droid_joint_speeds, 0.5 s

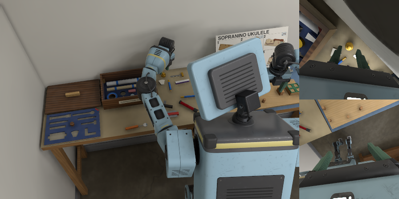R joints -3 136 82 119 -41 98 -104, 322 -174 272, 0 0 -100, 0 -100 0, 110. L joints 127 25 -89 53 -93 93 -115, 688 265 52, 7 6 -100, 61 -79 0, 44. Torso joints 331. Base. Camera -424 351 1183, 62 0 -79, -3 -100 -3

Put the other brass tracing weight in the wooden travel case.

[0.00, 0.00, 0.00, 0.00, 0.00, 0.00, 0.00, 0.00, -0.03, 0.00, -0.01, 0.00, -0.01, -0.03, 0.00, 0.60, 0.000, 0.000, 0.000, 0.000]
